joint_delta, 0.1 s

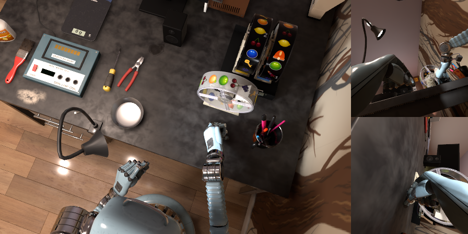R joints 9 17 -17 116 -3 -60 -40, 540 -157 17, 44 -63 -64, 73 67 -15, 9, tips 17 65 127, 16 112 128, 6 69 81, -9 63 72, -21 61 63. L joints -27 17 -22 92 0 64 17, 303 100 23, 80 -50 -32, -37 0 -93, 0, tips 18 -77 127, 17 -103 128, 7 -68 82, -9 -63 72, -21 -60 63. Torso joints 364. Camera 190 -69 1381, 25 9 -96, 33 -95 0

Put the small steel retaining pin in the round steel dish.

R500503496499506499497499t499501500i501501501m500499500r500500500l501500500 L500500500501500499500500t499500499i500501500m500499500r500500500l501500500
